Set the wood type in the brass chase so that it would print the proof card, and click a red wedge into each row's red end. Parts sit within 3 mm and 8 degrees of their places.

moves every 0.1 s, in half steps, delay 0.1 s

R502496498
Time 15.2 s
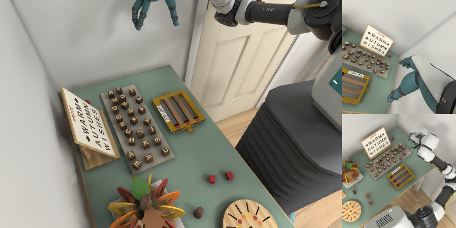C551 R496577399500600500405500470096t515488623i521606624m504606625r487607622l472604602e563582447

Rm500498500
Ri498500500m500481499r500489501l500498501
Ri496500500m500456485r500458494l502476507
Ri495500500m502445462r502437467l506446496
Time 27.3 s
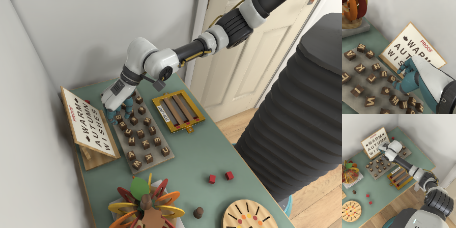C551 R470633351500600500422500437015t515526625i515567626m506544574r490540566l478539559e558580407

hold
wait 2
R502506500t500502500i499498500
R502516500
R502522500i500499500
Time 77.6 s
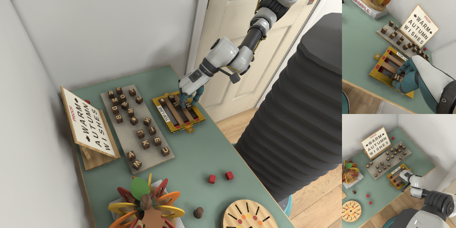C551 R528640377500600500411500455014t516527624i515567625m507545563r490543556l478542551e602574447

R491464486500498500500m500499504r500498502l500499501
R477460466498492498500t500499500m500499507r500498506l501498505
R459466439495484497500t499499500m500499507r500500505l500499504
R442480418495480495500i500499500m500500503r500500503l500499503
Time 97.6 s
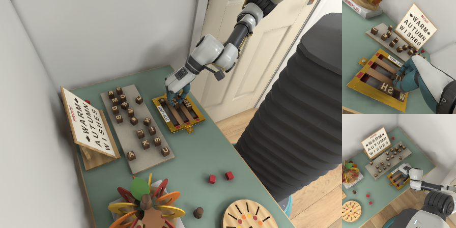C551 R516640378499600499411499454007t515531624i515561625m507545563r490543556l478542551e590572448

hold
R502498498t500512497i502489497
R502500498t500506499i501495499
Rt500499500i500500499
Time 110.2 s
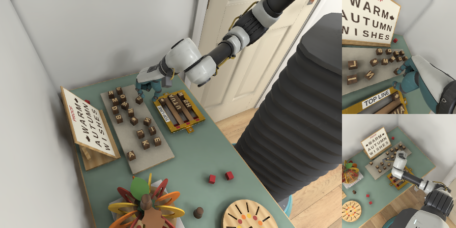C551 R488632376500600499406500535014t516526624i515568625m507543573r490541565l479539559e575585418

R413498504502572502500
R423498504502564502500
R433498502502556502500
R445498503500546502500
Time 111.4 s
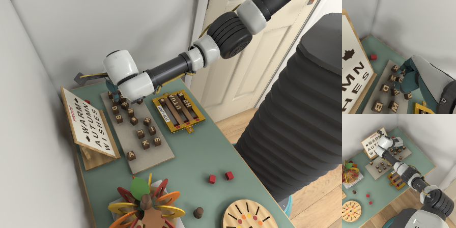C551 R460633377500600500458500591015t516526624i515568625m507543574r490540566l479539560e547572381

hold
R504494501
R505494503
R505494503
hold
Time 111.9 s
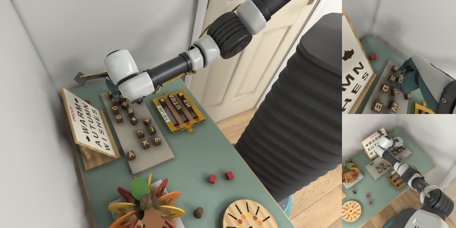C551 R460633378500600500458500591015t516526624i515568625m507543574r490540566l479539560e547572382

hold
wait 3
R504506501t500503499i501497499
R506516499t500508498i501493498m500500498r500500498l500501498
R506520499t499502500i500498500m499500500r500500501l500501500
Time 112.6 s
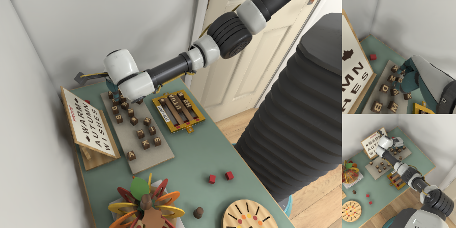C551 R461634378500600500458500591014t516527624i515567625m507543574r490540566l479539560e547572382

R504520499t500505499i500496499m500500498r500500499l500500499
R502514500t501507498i501493498m500500497r500500497l501500497
R502508500t500497501i500503501m500500501r500500501l500500501
Rt500501500i500500501m500500501r500500501l500500501
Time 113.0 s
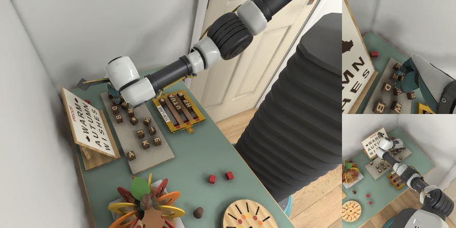C551 R461638378500600500458500591006t515532623i516562624m507543572r490540564l479539558e547571379

R504502501t501503500i500497500m500500499r500501500l500501500
Rt501507498i501493498m500500497r500500497l501500497
Rt501507498m500500497r500500497l501501497
Rt500505499i500496499m500500497r500500497l501500498
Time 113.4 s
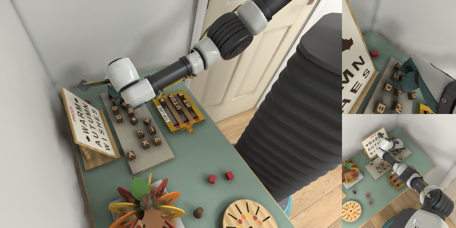C551 R461639378500600500458500591007t515531624i516563625m507543571r490541564l479540557e547571379

Rt500507499i500493499m500500497r500500497l500500498
Rt501510498i501491498m500500497l500500498
R504498501i502490497m500500497r500500497l500500498
Rt501511497i502489497m500500497l500501498
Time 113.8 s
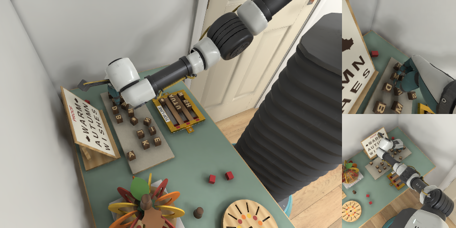C551 R461639378500600500458500591006t515532624i515563625m507543568r490540560l479540555e547571379

Rm500500497r500501497l500501498
Rm500501498l500501498
hold
R502496500m500501499r499501499l500501499
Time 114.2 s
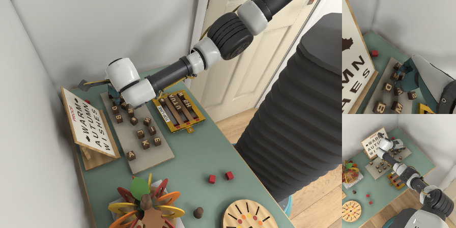C551 R461639378500600500458500591006t515532624i516562625m507544564r490541557l478541552e547571379

R502486500
R504472499
R504460501r500502499
R506454501500498500500
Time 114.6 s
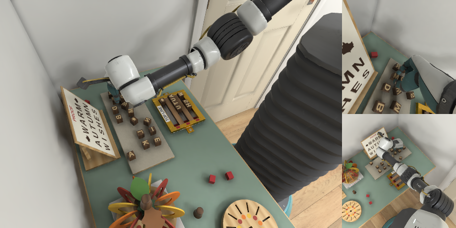C551 R461636378500600500458500591006t515532624i516562625m507545563r490542556l478542551e548572380

R520462498500486500500
R542474495502470500500
R562486493500454500500
R574492491500444500500
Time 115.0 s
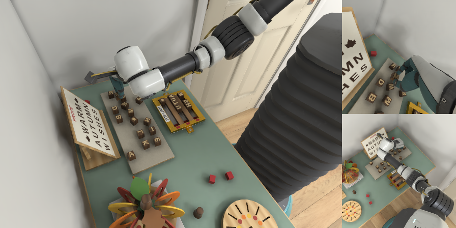C551 R466630377500600500445500584006t515532624i516562625m507545563r490543556l478542551e553577388

R582496489500438500500
R589496486498432500500
R595496485498428500500
R595496487500426500500
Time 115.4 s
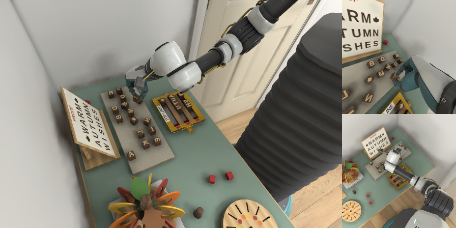C551 R484630375500600500413500549006t515532624i516562625m507545563r490543556l478542551e569586408

R595496487500424500500
R595498485498426498500
R594500483498426498500
R592502483500426500500
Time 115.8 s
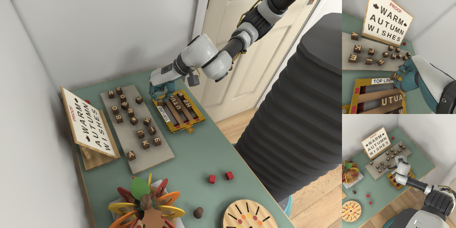C551 R504630372500600500400500498006t515532624i516562625m507545563r490543556l478542551e584584428

R583506485500434500500
R563514489498450498500
R537516492498470498500
R515514493500486498500
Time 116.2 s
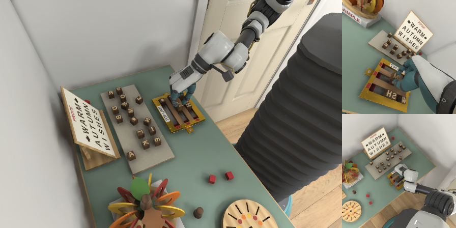C551 R520632370500600500410500457006t515532624i516562625m507545563r490543556l478542551e594578441

hold
R499502496
hold
hold
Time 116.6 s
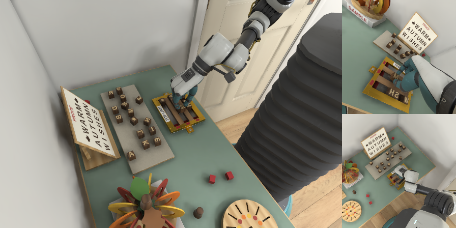C551 R521634370500600500411500454006t515532624i516562625m507545563r490543556l478542551e595578441

hold
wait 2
R497500495
hold
hold
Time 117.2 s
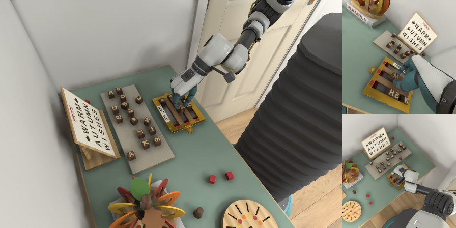C551 R520634370500600500411500454006t515532624i516562625m507545563r490543556l478542551e595578441

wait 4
R502498498498500500500
R502502498498502502500
R504504497498502502500
R504508497
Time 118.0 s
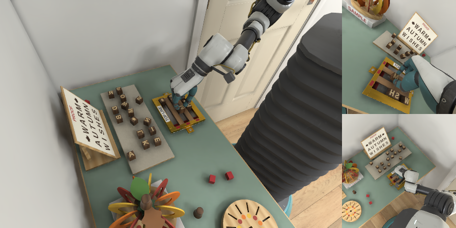C551 R520634370500600499411499454006t515532624i516562625m507545563r490543556l478542551e595579441

R502508498
R500510498
R500510498
R500510498
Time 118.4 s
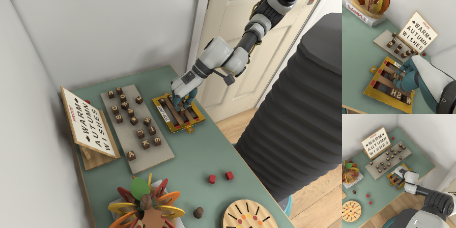C551 R521636370499600499411499455006t515532624i516562625m507545563r490543556l478542551e597579440

R500508498
R500504498
R498504500
R496506503
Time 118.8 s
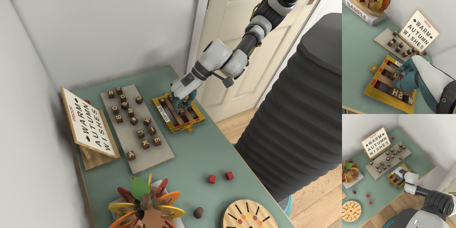C551 R521638370499600499411499455006t515532624i516562625m507545563r490543556l478542551e598580439

R498506502
hold
hold
hold
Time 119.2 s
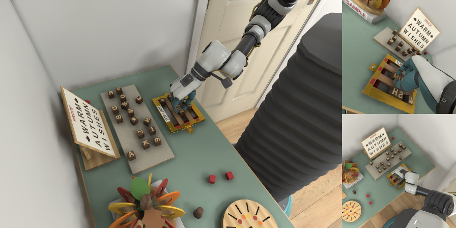C551 R520640371499600499411499455006t515532624i516562625m507545563r490543556l478542551e597580439

R500500498t501507498i501494498
Rt500501500i500499500
Rt500498500i500502500
R501498496t500496500i500504500
hold
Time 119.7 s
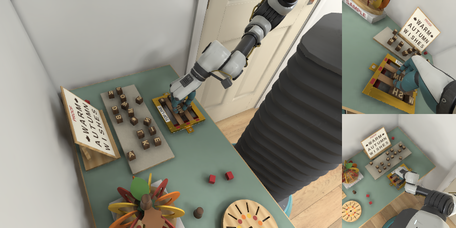C551 R520640371499600499411499455009t515531624i516564625m507545563r490543556l478542551e597580439

Rt500497500m500500501
R500498498t500498500m500499505r500499502l500500503
R500490498t500498500i499501500m500498507r500498506l501498505
R500476498m500499507r500498504l501497505
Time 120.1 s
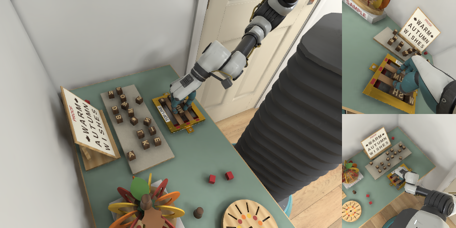C551 R520640370499600499411499455013t515527624i516567625m507544566r490543557l478542552e598580439

R493464493500508500500m499500506r500498506l501498504
R477460486502522498500m499501504r500499505l500500503
R458466476502538498500m500500502l500500502
R443482469502554498500m500501501l500500502
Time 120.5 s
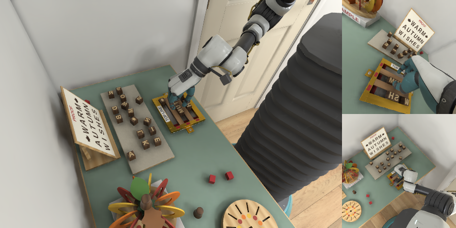C551 R517633369500600499407499464014t515526624i515568625m506543573r490540564l478540558e595580439

R434494465502562500500r500500501
R431496463502564502500
R431498463502564502500m500500501
R433498463502564500500
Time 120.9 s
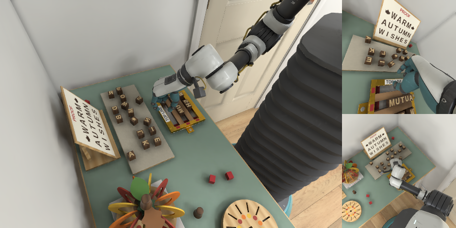C551 R503632362500600499400500508015t515526624i515568625m506544574r490540566l478539559e590590416

R442498467502556500500
R456498476500542502500
R475502487500524502500
R491504496
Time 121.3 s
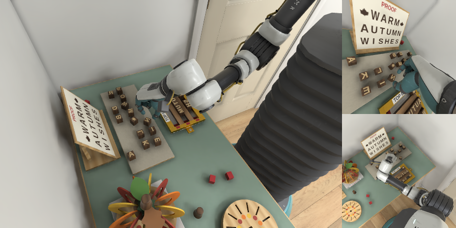C551 R492632356500600500410500543014t515526624i515568625m506543574r490540566l478539559e580591395

R500502500500502500500
hold
hold
hold
hold
